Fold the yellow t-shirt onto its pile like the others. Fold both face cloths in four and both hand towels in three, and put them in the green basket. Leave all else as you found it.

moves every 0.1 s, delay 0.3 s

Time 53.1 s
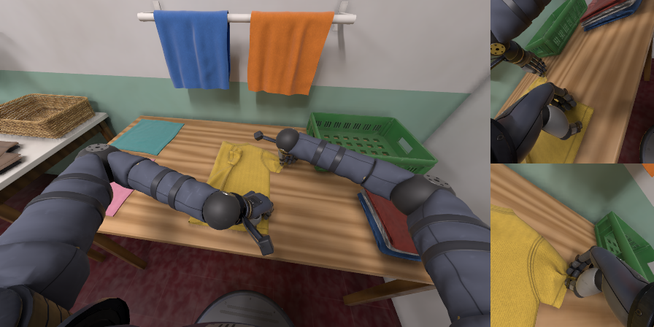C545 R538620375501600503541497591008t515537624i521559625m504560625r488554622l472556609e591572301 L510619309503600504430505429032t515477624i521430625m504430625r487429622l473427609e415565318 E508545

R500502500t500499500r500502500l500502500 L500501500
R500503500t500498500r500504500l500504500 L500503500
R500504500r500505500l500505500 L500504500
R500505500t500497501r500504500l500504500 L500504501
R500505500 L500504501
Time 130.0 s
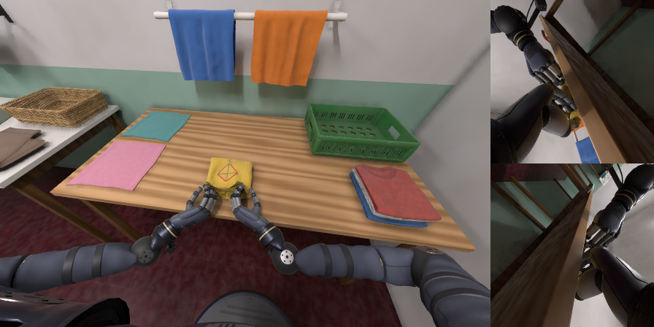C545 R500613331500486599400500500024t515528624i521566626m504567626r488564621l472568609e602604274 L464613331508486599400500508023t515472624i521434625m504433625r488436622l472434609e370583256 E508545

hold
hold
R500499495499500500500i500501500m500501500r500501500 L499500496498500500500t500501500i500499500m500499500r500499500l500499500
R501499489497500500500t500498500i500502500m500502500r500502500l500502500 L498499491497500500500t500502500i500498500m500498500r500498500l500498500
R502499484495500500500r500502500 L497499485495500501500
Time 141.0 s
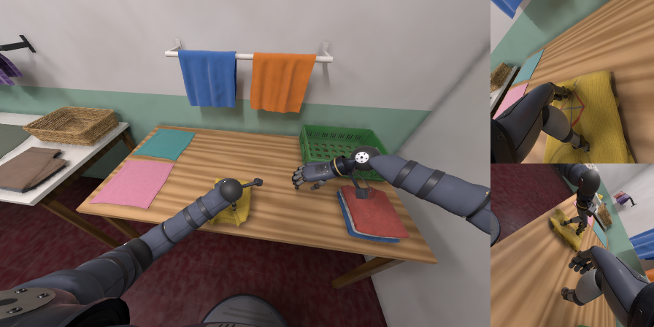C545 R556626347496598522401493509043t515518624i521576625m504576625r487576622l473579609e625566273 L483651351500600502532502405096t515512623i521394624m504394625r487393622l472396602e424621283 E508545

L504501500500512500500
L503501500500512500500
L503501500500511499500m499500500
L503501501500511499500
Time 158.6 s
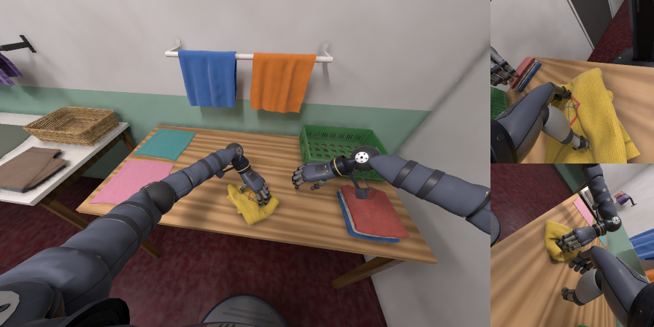C545 R556626347496598522401494509043t515518624i521576625m504576625r487577622l473579609e625566273 L506651351502600498422502562093t516507624i521405627m504393625r488394622l472396602e437595312 E508545

R490502508500492501500 L496477499500492500500i500489498
R489502507499492501500t500499500l500501500 L493483497500487499500t499497501i500494498m500506501r500505500
R488501507499492501500 L489487496499485498500t500493501i500498499m500501500l501503501
R488501508499492500500 L485488495499484498500t500498500i500499499m500502500r500501500l501501501
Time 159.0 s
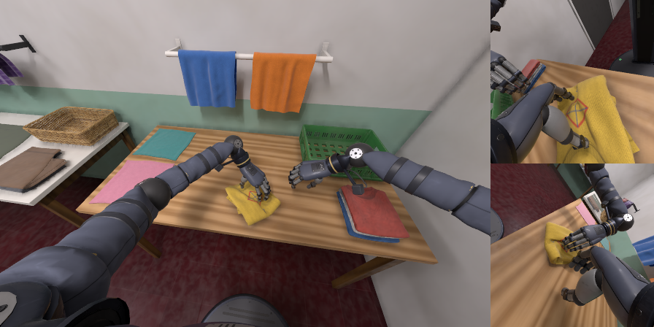C545 R552627349492598520400492499045t515517624i521577625m504577625r487578622l473579609e620568278 L505640351501600499419502559091t515508624i521405627m504397625r488397622l472398604e433592313 E508545

R488502508499493500500 L482490493499483499500t500497500i500503500m500505500r500504500l500503502
R488502508499493501500 L481491492499483499500i500501500m500502500r500505500l500502501e465501486
R489502507499492501500 L481493492499484499500t500500499m500502500r500501500l500501500
R489502507499492501500t501499500i500501500m500501500r500501500l500501500 L483496492500484498500t500497500i500503500m500505500r500505500l500505502
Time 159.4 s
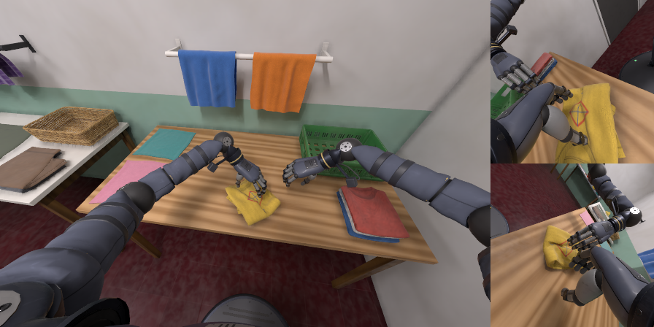C545 R547627353489598517401491487046t514516624i521577625m504578625r487578622l473580609e614570285 L500634349504600499408504539087t515503625i521401626m504401625r488401622l473402606e420594308 E508545

R489503507499493501500 L485499493500484498500t500496500r500505500
R489503507499494501500 L486500494500484498500t500495500i500509500m500505500l500504501
R489504507499494500500 L488500494500484498500t500496500i500503500m500505500r500505500
R490505506499494500500t500499500r500501500 L489501494500484498500t500496500i500503500m500505500r500505500l500502500
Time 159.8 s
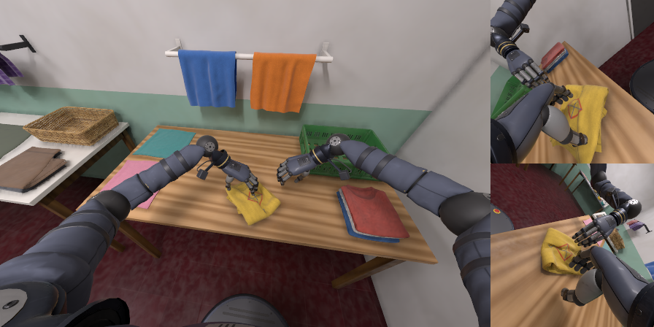C545 R542629356486598514404489476047t515516624i521578625m504578625r487578622l473581609e607572291 L493632346506600500401506514080t515501624i521405626m504406625r488406622l473408608e406595300 E508545

R490505506499494500500 L489502494500484499500t500496500i500503500m500505500r500505500
R490505506499493500500 L489502494500483499500t500496500i500507500m500505500r500505500l499500499
R490505506499493501500e480499511 L489503494500483498500t500496500i500503500m500505500l499498499
R490506506499494501500i500501500m500501500l500501500 L490504494500484498500t500496500i500503500m500505500r500504500
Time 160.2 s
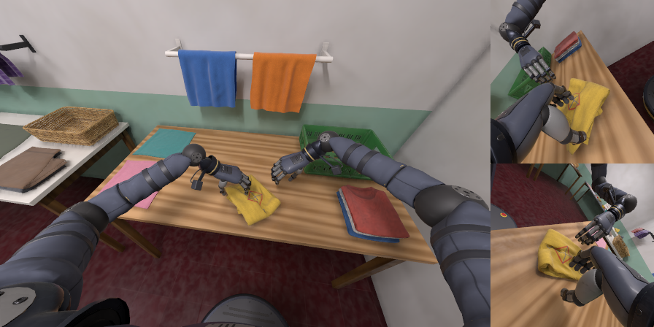C545 R537631359484598511406488467048t515515624i521578625m504578625r487579622l473581609e599574296 L487632343509600502401509489069t515495625i521410626m504412625r488413622l474415610e397596293 E508545

R490506505499494500500 L491506494501484498500t500496500i500503500l499495498
R491506504499494500500 L492506495501486498500t500496500m500503500r500503500l499492498
R494504503500496500500 L494504496500490499500t500496500i500504500
R496503502500498500500 L497503497500493500500t500498500i500501500
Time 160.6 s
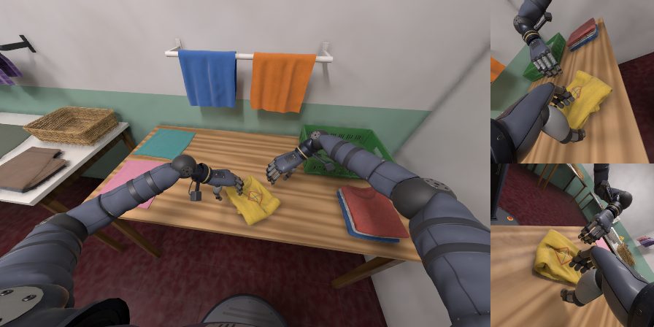C545 R533633361482598507410486458049t515515624i521579625m504579625r487579622l473582609e589574301 L483633341511599504407511464058t515490625i521416626m504418625r488418622l474417611e390596285 E508545

Lt500492499i500504499m500503499
Lt500499500i500501500m500501500l500505500
L500500500m500499500l500509500
hold
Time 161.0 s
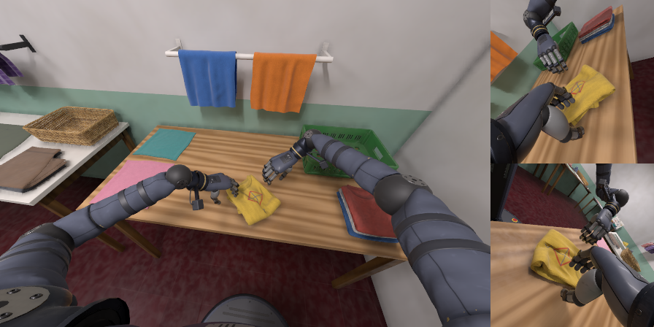C545 R530635362481598505413486453049t515515624i521579625m504579625r487579622l473582609e584575303 L481635339511599507414513451051t515487624i521419626m504421625r488420622l473410609e388597281 E508545

R499500500i500499500m500499500l500499500 L500501500t500501500i501502500m500501500r500501500l500504500
R496501501501499501500 L502502502500499500500t500499500m500501500
R493504503502499501500t500502500r500498500l500498500 L505503503501498500500i500501500m499500500r500503500l500503500
R491506504502498501500t500508500i500497500m500498500l500498500 L507505504502498501500t500494499i500503499m500501500
